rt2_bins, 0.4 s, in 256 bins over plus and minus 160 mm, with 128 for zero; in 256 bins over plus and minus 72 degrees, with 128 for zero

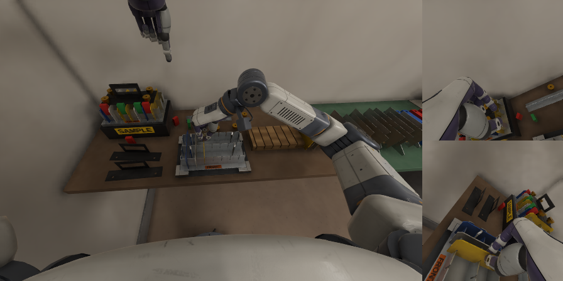R 433 2 106, 3 10 -99, 13 99 10, 0, tips 15 39 124, 17 51 126, 6 45 62, -10 42 56, -22 42 51. L 544 82 329, 0 -1 -100, -99 -17 0, 4, tips 15 -33 125, 15 -61 125, 6 -44 74, -10 -40 66, -21 -39 60. Base. Head -4 52. Camera 126 -5 477, 62 -4 -78, -7 -100 0

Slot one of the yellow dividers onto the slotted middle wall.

0 128 128 120 128 128 128 255 128 128 128 128 128 128 128 128 128 128 128 128 128 128 128 128 128 128 128 128 128 244 128 128 128 128 128 128 128 128 128 128 128 128 128 128 128 128 128 128 128 128
